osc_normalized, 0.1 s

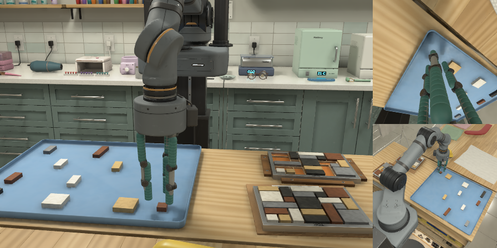R 657 78 46, 0 -1 -100, 97 -23 1, 38. Base. Camera 1324 215 406, -95 -12 -30, -12 99 0

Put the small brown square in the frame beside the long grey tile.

[0.000, 0.000, 0.000, 0.000, 0.000, 0.000, 0.41, 0.000, 0.000, 0.000]
